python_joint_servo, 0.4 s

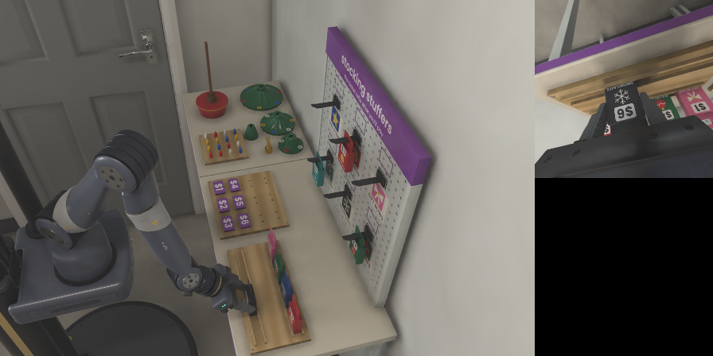R joints 37 46 116 -55 -27 23, 457 -197 47, 64 -2 -77, 3 100 -1, 55. Torso joints 527. Base. Camera 336 -869 1177, 18 68 -71, 97 -26 0
arm.servo_j([0.647, 0.797, 2.020, -0.968, -0.464, 0.410])
arm.gripper.move(0.055)
torso.move(0.527)
base.move(0.000, 0.000, 0.000)

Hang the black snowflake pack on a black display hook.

arm.servo_j([0.646, 0.755, 2.026, -1.028, -0.444, 0.477])
arm.gripper.move(0.053)
